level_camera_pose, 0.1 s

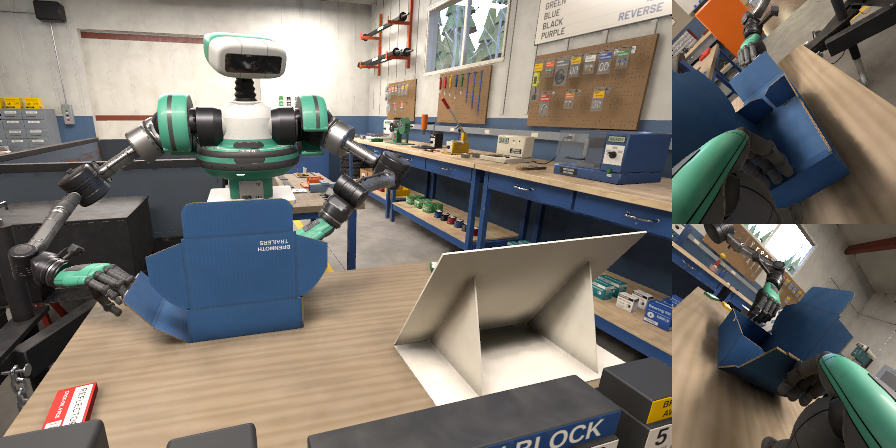R -461 398 723, 60 80 -6, 79 -60 -9, 48, tips 15 15 125, 21 78 125, 4 78 125, -12 79 121, -28 81 109. L -77 359 802, -3 100 0, 96 3 28, 30, tips 15 -25 124, 21 -69 126, 3 -69 125, -12 -70 121, -27 -72 109. Base. Camera 1252, 0 29 96, 100 0 0
R385599431560580494579440491048t500500500i500500500m500500500r500500500l500500500 L481590451497600500596503528030t500500500i500500500m500500500r500500500l500500500 B500500500

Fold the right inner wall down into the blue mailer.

R391596432568574498574432495048 L481592451498600500596501528033i500493500l500501500
